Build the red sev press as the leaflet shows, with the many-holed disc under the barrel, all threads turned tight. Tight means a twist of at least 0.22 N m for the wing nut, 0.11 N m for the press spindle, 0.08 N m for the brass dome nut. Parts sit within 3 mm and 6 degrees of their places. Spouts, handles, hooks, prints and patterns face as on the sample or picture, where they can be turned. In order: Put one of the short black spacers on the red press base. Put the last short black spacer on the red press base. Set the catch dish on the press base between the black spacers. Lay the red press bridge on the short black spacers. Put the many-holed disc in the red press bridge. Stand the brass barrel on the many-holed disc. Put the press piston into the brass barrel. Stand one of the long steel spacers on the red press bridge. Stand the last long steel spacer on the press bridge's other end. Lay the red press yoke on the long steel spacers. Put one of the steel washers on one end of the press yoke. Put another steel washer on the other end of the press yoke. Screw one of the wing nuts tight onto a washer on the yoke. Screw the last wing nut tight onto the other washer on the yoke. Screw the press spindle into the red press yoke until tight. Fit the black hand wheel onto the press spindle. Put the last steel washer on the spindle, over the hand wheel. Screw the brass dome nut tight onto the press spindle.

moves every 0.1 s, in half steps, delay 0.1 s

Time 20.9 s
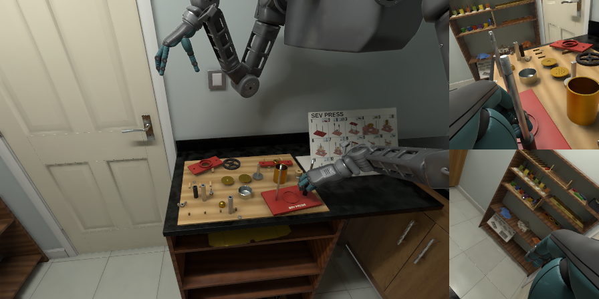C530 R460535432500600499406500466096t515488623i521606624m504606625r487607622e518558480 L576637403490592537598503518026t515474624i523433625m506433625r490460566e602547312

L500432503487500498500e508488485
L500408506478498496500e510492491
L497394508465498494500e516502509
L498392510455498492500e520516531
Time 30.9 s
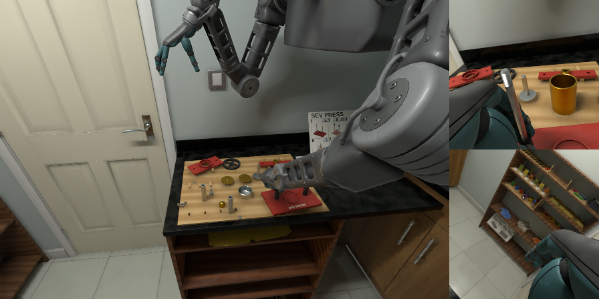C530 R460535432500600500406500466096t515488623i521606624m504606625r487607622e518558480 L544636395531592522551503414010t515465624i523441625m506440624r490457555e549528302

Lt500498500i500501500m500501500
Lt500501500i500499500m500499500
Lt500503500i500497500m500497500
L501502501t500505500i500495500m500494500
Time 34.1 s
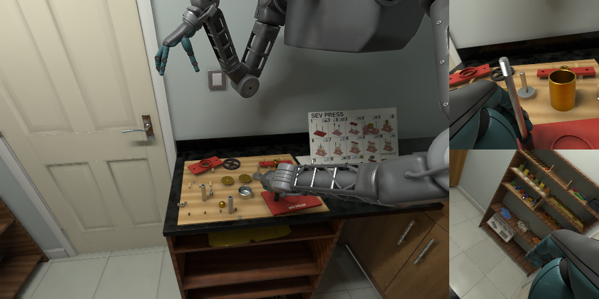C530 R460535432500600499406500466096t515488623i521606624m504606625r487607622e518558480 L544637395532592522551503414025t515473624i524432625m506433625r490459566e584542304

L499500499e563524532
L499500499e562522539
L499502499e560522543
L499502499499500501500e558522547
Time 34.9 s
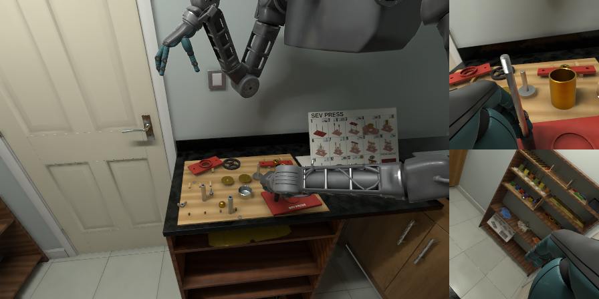C530 R460535432500600499406500466096t515488623i521606624m504606625r487607622e518558480 L544637394532592522551503414025t515473624i524432625m506433625r490459566e601549316

hold
L500482503500498500500
L500460506499498501500
L501428507494498511500
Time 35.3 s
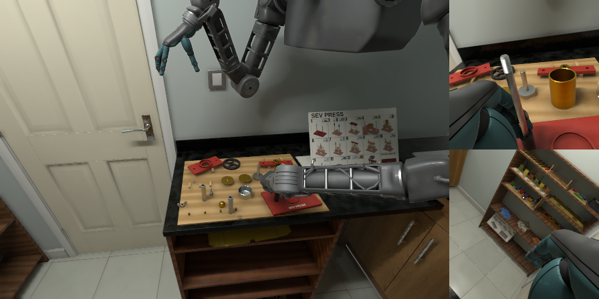C530 R460535432500600499406500466096t515488623i521606624m504606625r487607622e518558480 L544635395531592522551503414026t515473624i524432625m506433625r490459566e602548314

L505406509488498519500
L511392509480498532500e559466479
L508390509477500540500t500507500i500494500m500493500e566468492
L495394510480502537500t500519500i500482500m500482500
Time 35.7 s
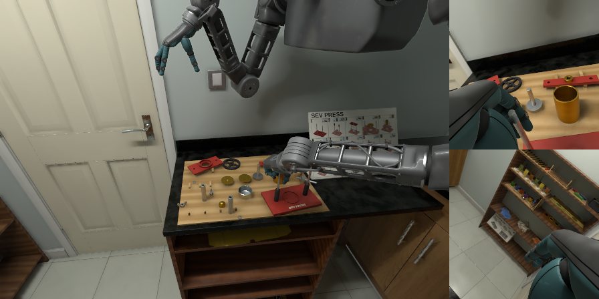C530 R460535432500600499406500466096t515488623i521606624m504606625r487607622e518558480 L545616396516598513552503414026t515473624i524432625m506432625r490459566e613542310

L478410512483506526500t500521500i500480500m500480500
L452456519491514514500
L435506526496522504500
L429554526497524500500i500499500
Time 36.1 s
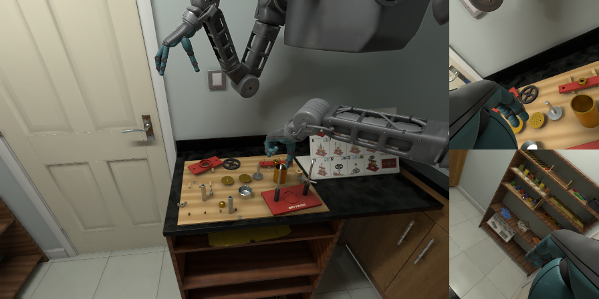C530 R460535432500600499406500466096t515488623i521606624m504606625r487607622e518558480 L539602399500600503545503411067t515494624i524412625m506412625r490459566e609546313

L436582525497522500500
L445598523499520499500
L445600523500518500500
L446598521499518501500
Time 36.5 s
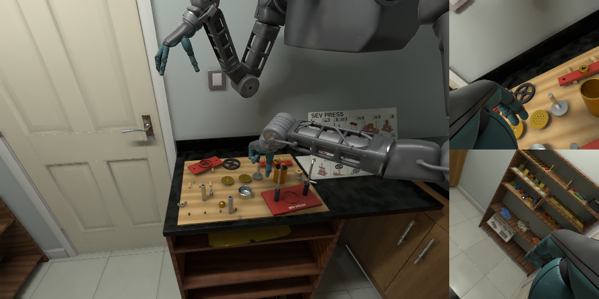C530 R460535432500600500406500466096t515488623i521606624m504606625r487607622e518558480 L526619404501600501531501405069t515496624i524411625m506411625r490459566e593553321

L451594520499518501500
L460572515499514501500
L473548508500508500500
L488524505500504500500
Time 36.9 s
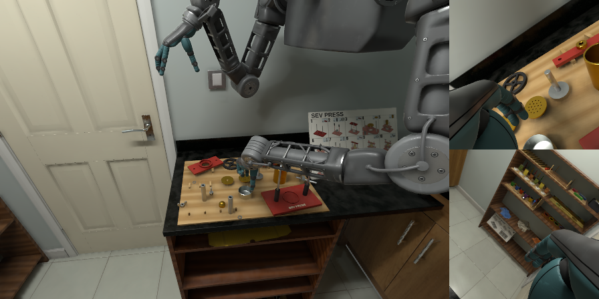C530 R459535432500600500406500466096t515488623i521606624m504606625r487607622e518558480 L516636408500600500520500402069t515496624i524411625m506411625r490459566e581557328

hold
hold
hold
hold
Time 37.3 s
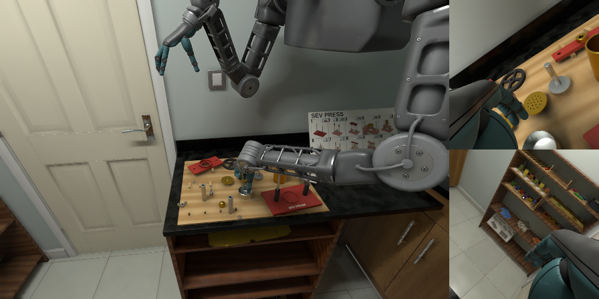C530 R460535432500600499406500466096t515488623i521606624m504606625r487607622e518558480 L516638408500600500519500402069t515496624i524411625m506411625r490459566e580557329

L501510499
L501520499
L500534500
L499540501t500492500i500506500m500506500
L500534500t500488500i500512500m500512500
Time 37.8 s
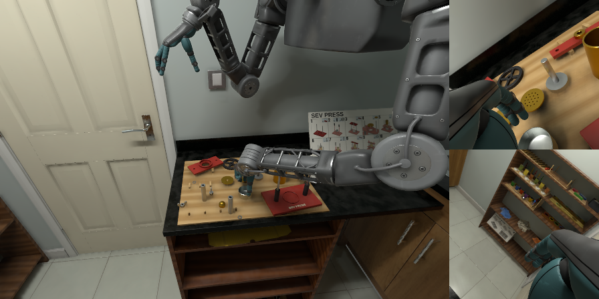C530 R460535432500600499406500466096t515488623i521606624m504606625r487607622e518558480 L516643408500600500519499402069t515495624i524412625m506411625r490459566e579558331

L501522499t500497500i500500499m500501500
Lt500493500i500502500m500502500r500500499
Lt500496500m500504500r500500501
L500500503i500501500m500505500r500500501
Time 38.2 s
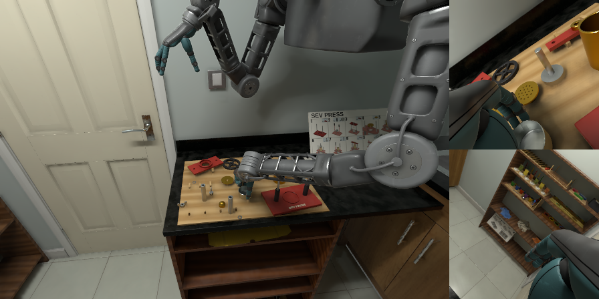C530 R460535432500600499406500466096t515488623i521606624m504606625r487607622e518558480 L516647407500600499519499402053t515486624i524417625m506418625r490459565e579558332

Lt500501500i500501500m501500500
Lt500495500i500503500m500501500r500500499
Lt501489499i500505500m500504499r500500497
Lt501486499i499506500m500506499
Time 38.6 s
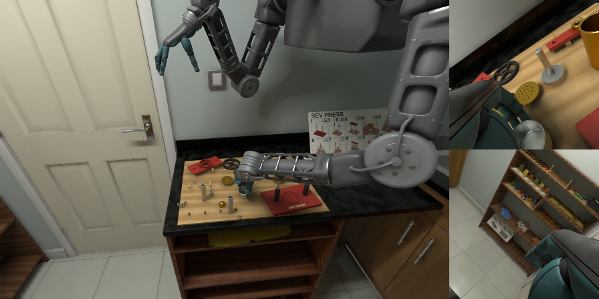C530 R460535432500600499406500466096t515488623i521606624m504606625r487607622e518558480 L516647408500600499519499402051t515485624i524419625m506419625r490459566e578558332

Lr500500497
Lt501487498i499508499m500507499r500500497
Lr500500497
Lr500500497
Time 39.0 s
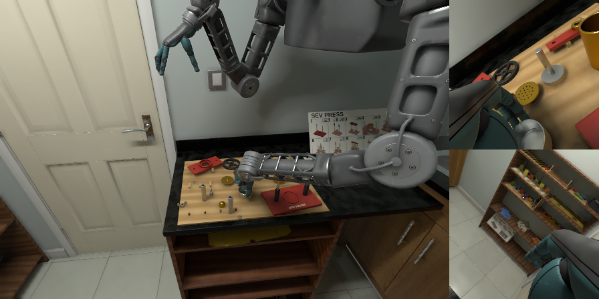C530 R460535432500600499406500466096t515488623i521606624m504606625r487607622e518558480 L516647408500600499519499402049t515484624i524420625m506420625r490459562e578558332

Lr500499497
hold
Lr500499497
L501494499
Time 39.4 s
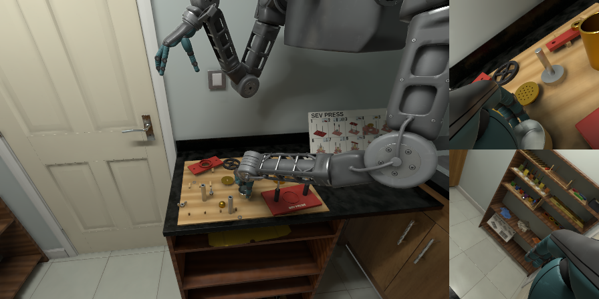C530 R460535432500600499406500466096t515488623i521606624m504606625r487607622e518558480 L516647408500600499519499402049t515484624i524420625m506420625r490458558e578558332

L501484499
L503462500500504500500r500499499
L506436500500514500500
L516420497500532500500e492488467
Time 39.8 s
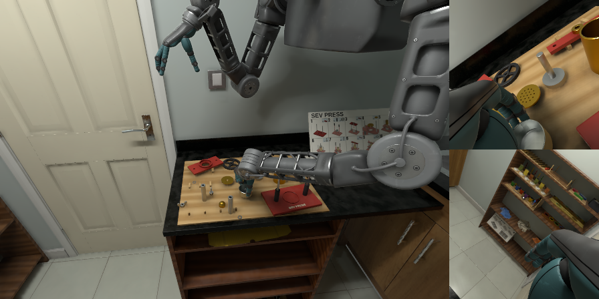C530 R460535432500600499406500466096t515488623i521606624m504606625r487607622e518558480 L516641408500600500517500402049t515484624i524420625m506420625r490457556e579557329

L527420494499554499500
L536426495499570499500
L536428495499578499500
L539430495500580497500
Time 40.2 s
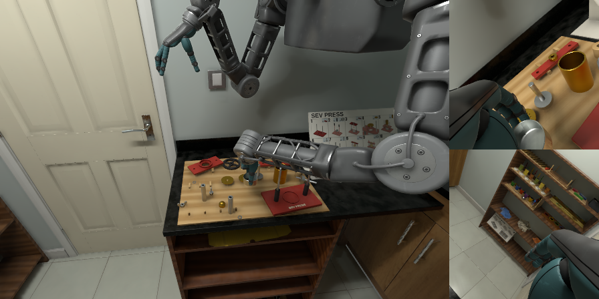C530 R460535432500600499406500466096t515488623i521606624m504606625r487607622e518558480 L522626407500600499479499402048t515484624i524420625m506421625r490457556e572553322

L540430496500580497500
L540430496499580499500
L539430495497580497500
L539430495497582497500
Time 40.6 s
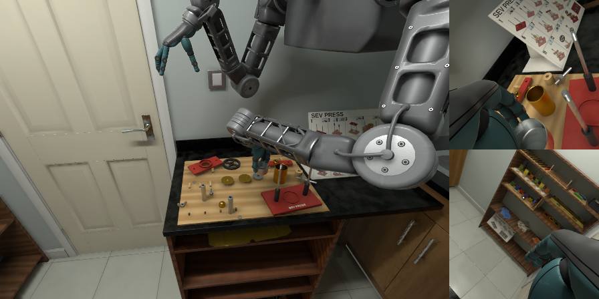C530 R460535432500600499406500466096t515488623i521606624m504606625r487607622e518558480 L530612406500600498431498428048t515484624i524420625m506421625r490457556e561550321

L540430496499582499500
L543440494497584500500
L544454495497590500500e425470524
L547470498497596500500e392446527
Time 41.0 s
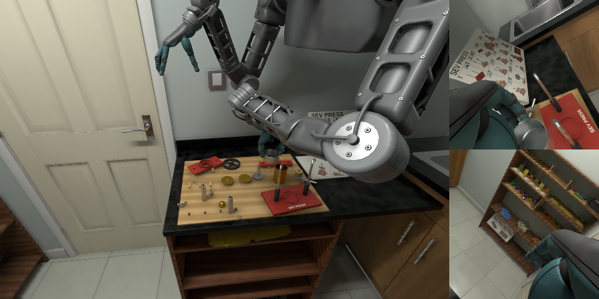C530 R460535432500600500406500466096t515488623i521606624m504606625r487607622e518558480 L538599404498600496403497478048t515484624i524420625m506421625r490457556e548546325

L550486496497598500500e390438537
L550500490497600500500e418456549
L551508491497600500500
L547526493497592500500
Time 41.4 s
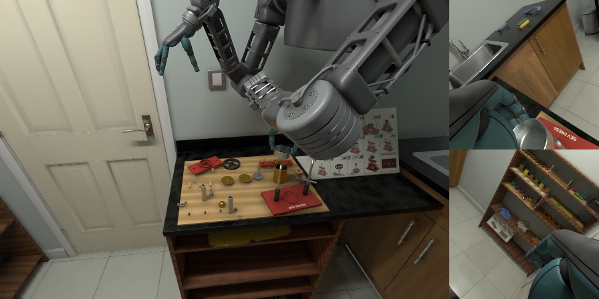C530 R460535432500600500406500466096t515488623i521606624m504606625r487607622e518558480 L548596402495600497411497545048t515484624i524420625m506421625r490457556e531537333

L540548494497578500500
L533574495500564500500
L527590497500554500500e511520542
L523598496500546500500e531536531
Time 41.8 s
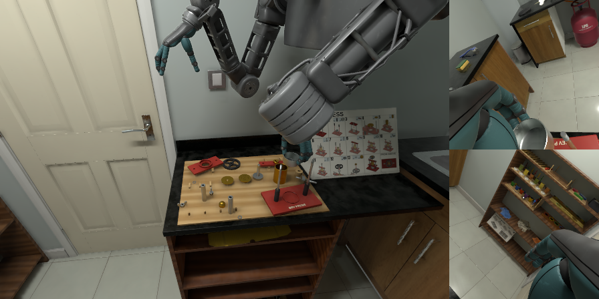C530 R460535432500600500406500466096t515488623i521606624m504606625r487607622e518558480 L555608401494600498447498584048t515484624i524420625m506421625r490457556e529538344

L521600497500540500500e545544524
L516598497501530501500e553548514
L509594498501518501500e546538515
L504582499e537530515
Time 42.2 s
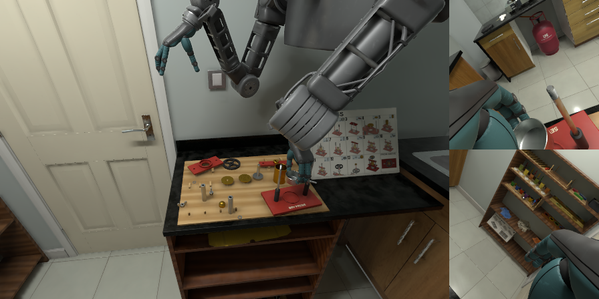C530 R460535432500600500406500466096t515488623i521606624m504606625r487607622e518558480 L559628400493600500470498595048t515484624i524420625m506421625r490457556e539547348

L500558500500502500500e528520513
L500534500
hold
hold
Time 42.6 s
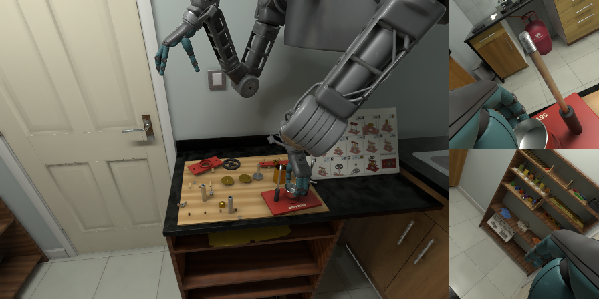C530 R460535432500600500406500466096t515488623i521606624m504606625r487607622e518558480 L559639400493600500472498596048t515484624i524420625m506421625r490457556e543550349

hold
L500500500
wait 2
L503502500500500503500
L504504499
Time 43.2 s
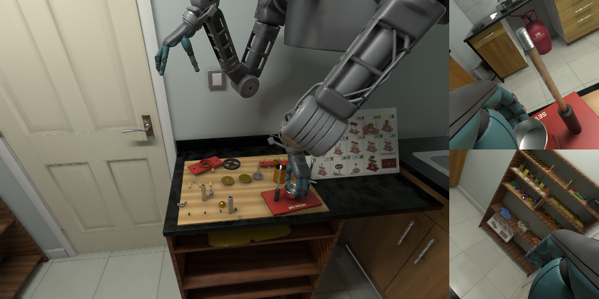C530 R460535432500600499406500466096t515488623i521606624m504606625r487607622e518558480 L559639400493600500472498596048t515484624i524420625m506421625r490457556e543550349

L506504500
L503506500
L500510500
L500514500t500487498i500507500
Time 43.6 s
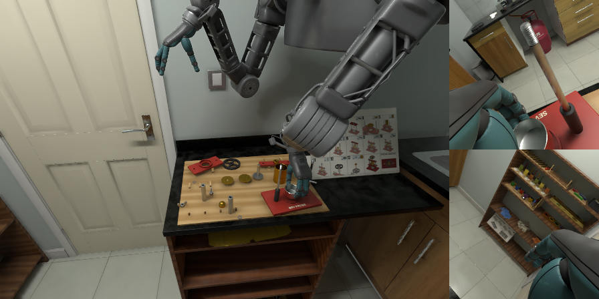C530 R460535432500600499406500466096t515488623i521606624m504606625r487607622e518558480 L560640400492600500472498596048t515484624i524420625m506421625r490457556e544550350

L500514500
L501510501e513508499
L500506500t500494499i500504499m500502499e513508496
Lt501500500i499500500m500501500e509504498
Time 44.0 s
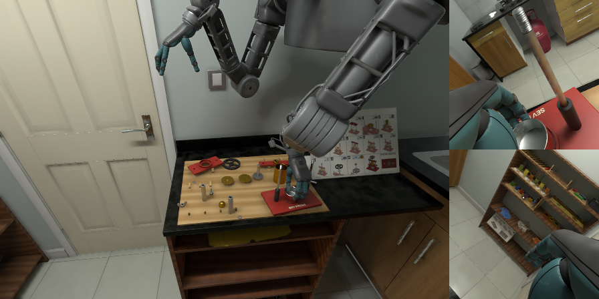C530 R460535432500600500406500466096t515488623i521606624m504606625r487607622e518558480 L560642400492600500472498596048t514484624i524420626m506421625r490457556e546551350

Lt501502500i500498500m500498500
Lt501504500i500495500m500496500
Lt500508500i500493500m500493500r500501502
Lt500507500i500496500r500501505
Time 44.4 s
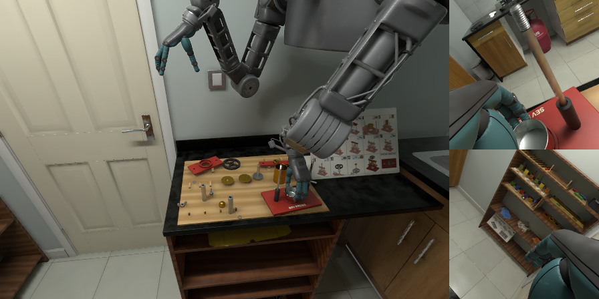C530 R460535432500600499406500466096t515488623i521606624m504606625r487607622e518558480 L559643400492600500472498596055t515487624i524416626m506418625r490457556e546551350

Lt500504500i499500500m500497500r500501506
Lr500501506
Li500501500r500501505
hold
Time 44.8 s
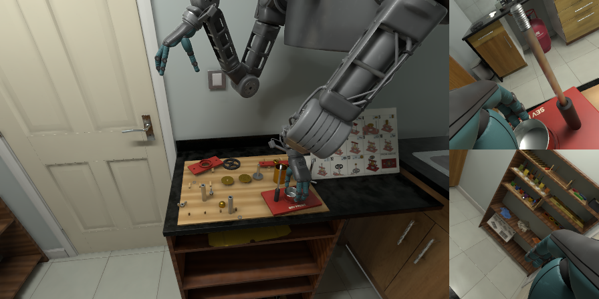C530 R460535432500600499406500466096t515488623i521606624m504606625r487607622e518558480 L560643400492600500472498596063t515493624i523414626m506414625r490459563e546551350

Lr500501502
hold
hold
L500488500
L500472500
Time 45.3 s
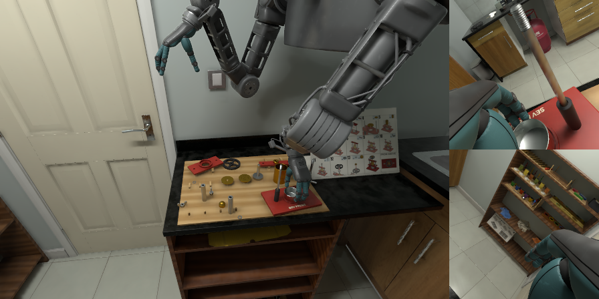C530 R460535432500600499406500466096t515488623i521606624m504606625r487607622e518558480 L560642400492600500472498596064t515493624i524414626m506414625r490460566e546551350

L500446500
L500426500
L499410501
L499406501
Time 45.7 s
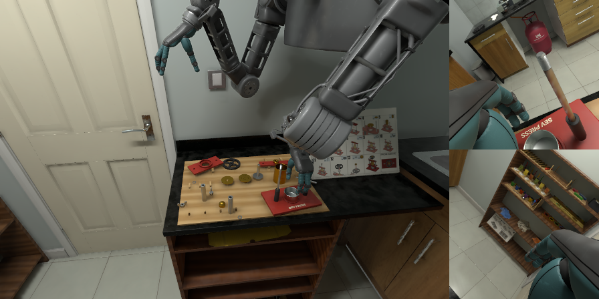C530 R460535432500600499406500466096t515488623i521606624m504606625r487607622e518558480 L560628400492600500472497596064t515493624i524414626m506414625r490460566e542549346

L500408500
L500414500
L500434500
L500458500
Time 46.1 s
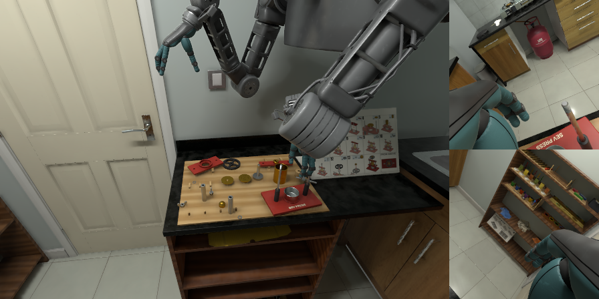C530 R460535432500600499406500466096t515488623i521606624m504606625r487607622e518558480 L560611400492600500472497596064t515493624i524414626m506414625r490460566e539546342

L500480500
hold
hold
hold
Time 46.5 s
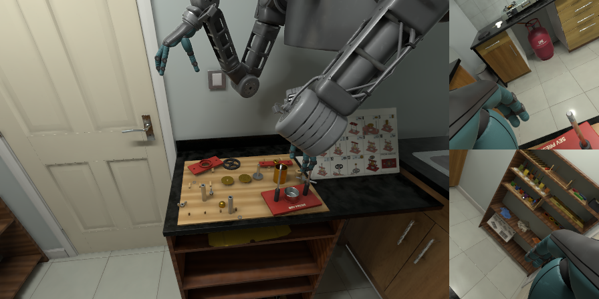C530 R460535432500600499406500466096t515488623i521606624m504606625r487607622e518558480 L560609400492600500472498596064t515493624i524414626m506414625r490460566e538545343

B502499500
B511497500
B525494501
B540490501
B551487501
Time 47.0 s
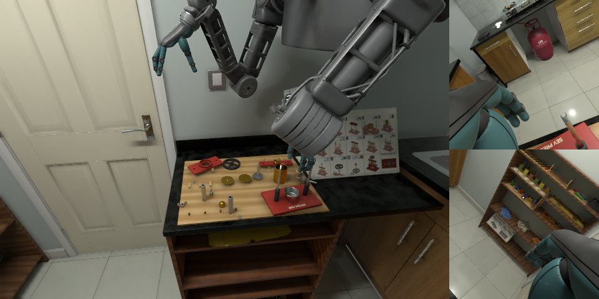C530 R454536431500600499406500466096t515488623i521606624m504606625r487607622e510558479 L554609399492600500472498596064t515493624i524414626m506414625r490460566e529545342

B559485501
B563484502
B564483502
B562484502
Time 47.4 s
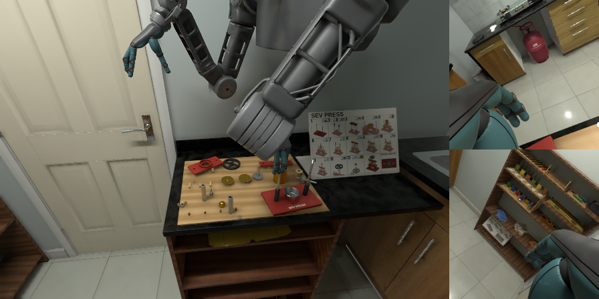C530 R428535428500600499406500466096t515488623i521606624m504606625r487607622e484558477 L529609397492600500471498596064t515493624i524414626m506414625r490460566e504545339

B557485501
B548487501
B537490501
B523494501
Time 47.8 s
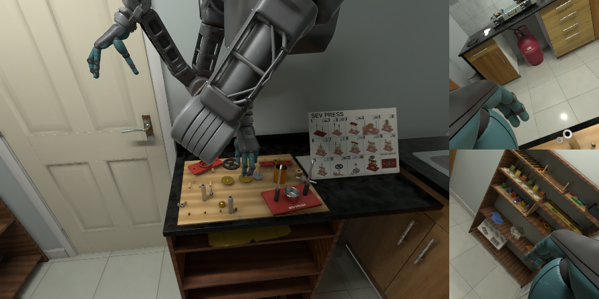C530 R405535426500600500406500465096t515488623i521606624m504606625r487607622e462558474 L506609395492600500471498596064t515493624i524414626m506414625r490460566e483545337

B510498500
hold
hold
hold
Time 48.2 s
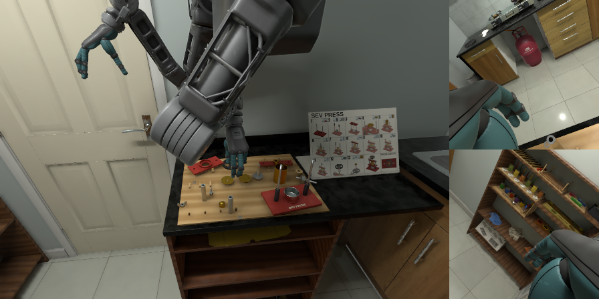C530 R401535425500600499406500465096t515488623i521606624m504606625r487607622e460558474 L502609394492600500471498596064t515493624i524414626m506414625r490460566e480545336

hold
hold
L494504511500488500500t500510500i500490500m500490500
L487510525500470500500
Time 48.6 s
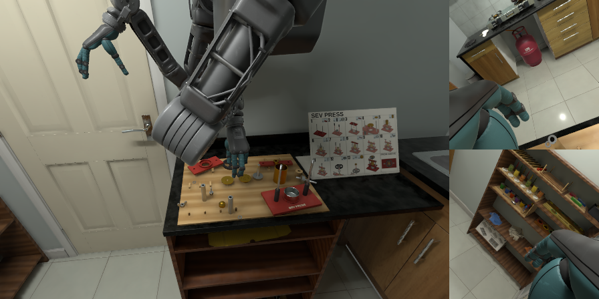C530 R402535425500600499406500465096t515488623i521606624m504606625r487607622e460558474 L502609394492600500471498596064t515493624i524414626m506413625r490460566e481545337

L476518545501446499500e503508524
L470522562501426499500e504508531
L459526574501414499500
L461528576501408499500
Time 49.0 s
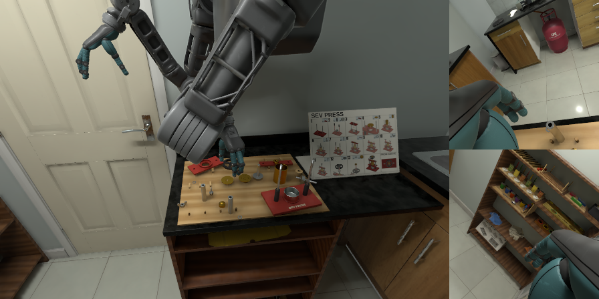C530 R401535425500600500406500465096t515488623i521606624m504606625r487607622e460558474 L497612404493600497434498576083t515503624i524404626m506404625r490460566e483548342

L461528576501408499500
L459528574501408499500e551532532
L459528574503408500500e554532533
L461530573503408500500
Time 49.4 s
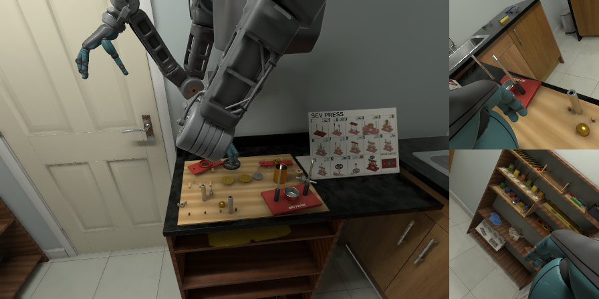C530 R401535425500600500406500465096t515488623i521606624m504606625r487607622e460558474 L489618420497600494402498520083t515503624i524404626m506404625r490460566e492554349

L459528574504408502500
L458528576504408502500
L461528576503408503500e520508517
L459528577503408503500e511504512
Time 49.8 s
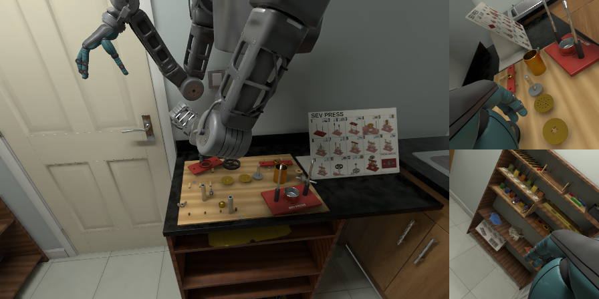C530 R401535425500600499406500465096t515488623i521606624m504606625r487607622e460558474 L481624435500600495410498457083t515503624i524404626m506404625r490460566e498556355

L458528576503408503500e505502509
L459528574503408503500e521508514
L467526565503410503500e525508507
L475526552504408504500e538514501
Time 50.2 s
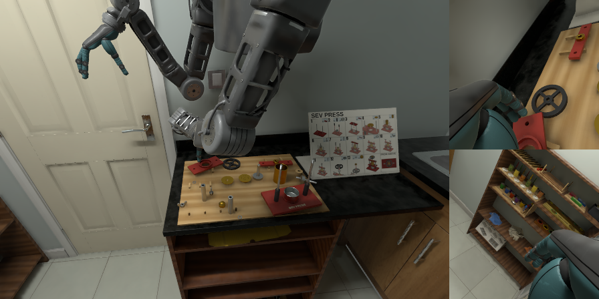C530 R401535425500600500406500465096t515488623i521606624m504606625r487607622e460558474 L473630450502600496454497411083t515503624i524404626m506404625r490460566e501557358

L484528530501408504500e554518492
L494528514501408504500e567520488
L501526504503410506500e575518494
L501524501503416506500e591514515
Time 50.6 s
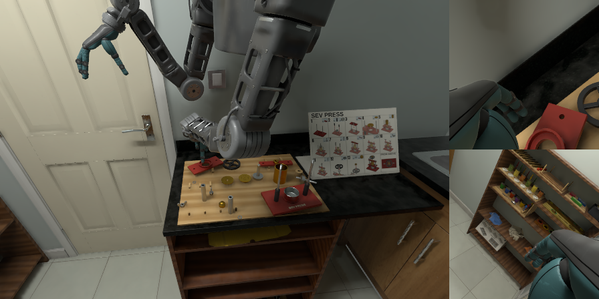C530 R401535425500600499406500465096t515488623i521606624m504606625r487607622e460558474 L471635456502600499516498401083t515503624i524404626m506404625r490460566e512560356

L503518503501434504500e578508524
L501510501500456503500e550502520
L496504498498478504500e521500508
L499500499500492503500
